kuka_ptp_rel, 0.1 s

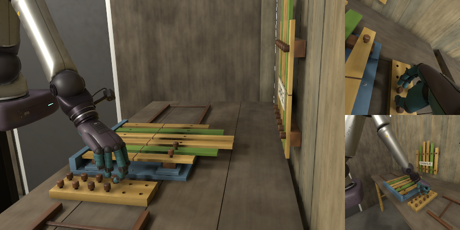R joints 31 39 5 113 4 -9 -9, 513 -204 40, 0 0 -100, 91 -40 0, 23, tips 15 28 124, 24 65 125, 6 66 125, -10 40 66, -22 39 59. Torso joints 650. Base. Camera 837 -834 362, -25 93 -26, 97 25 -5

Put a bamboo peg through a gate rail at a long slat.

GRIP(18.3)
SET_thumb({thumb_x 0.0, thumb_y 3.9, thumb_z 0.0})
SET_index({index_x 0.0, index_y -4.4, index_z 0.0})
SET_middle({middle_x 0.0, middle_y -4.0, middle_z 0.0})
